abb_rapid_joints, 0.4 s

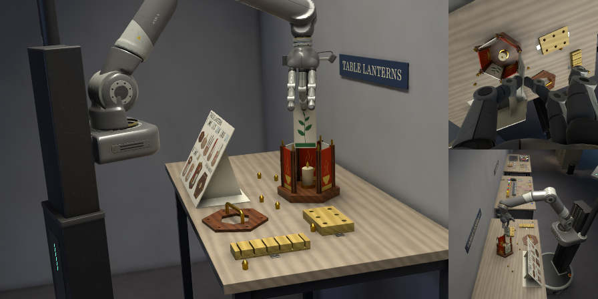R joints -2 32 -22 85 -17 80 90, 621 -169 325, -8 -9 -99, -67 -73 12, 0, tips 0 -12 175, 30 102 174, 0 8 178, -30 99 175. Torso joints 851. Base. Camera -483 -1592 614, 48 85 -23, 86 -50 -6
MoveAbsJ [-1.9,31.7,-22.4,85.3,-17.2,80.3,89.9], vmax, fine, tool0;
g_MoveTo 0.0;
Set_thumb [0.0,-12.3,175.1];
Set_index [30.3,101.8,174.1];
Set_middle [0.0,8.2,177.6];
Set_ring [-30.3,99.4,174.9];
Set_torso [851.3];
Set_base [0.0,0.0,0.0];

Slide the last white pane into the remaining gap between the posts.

MoveAbsJ [-1.8,32.4,-22.2,86.6,-16.0,77.7,90.7], vmax, fine, tool0;
Set_thumb [0.0,-1.8,170.9];
Set_index [30.3,106.9,171.2];
Set_middle [0.0,-7.8,170.1];
Set_ring [-30.3,99.2,175.0];
